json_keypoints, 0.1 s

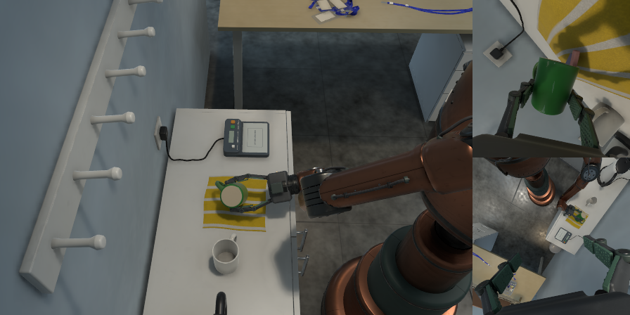R 509 48 1621, 0 0 -100, 0 100 0, 138. L 551 375 892, 62 75 -24, -73 43 -54, 76. Camera 15 833 2076, 44 -39 -81, -68 -73 -2
{"right": {"points": [508.8, 47.8, 1741.3, 508.8, -31.2, 1621.3, 508.8, 126.8, 1621.3]}, "left": {"points": [476.9, 285.8, 920.7, 516.6, 395.9, 866.0, 586.2, 354.6, 917.3]}}

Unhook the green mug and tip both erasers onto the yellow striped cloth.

{"right": {"points": [508.4, 47.9, 1741.4, 508.4, -31.1, 1621.4, 508.4, 126.9, 1621.4]}, "left": {"points": [467.4, 302.3, 936.6, 512.2, 410.3, 888.3, 571.0, 374.6, 929.6]}}
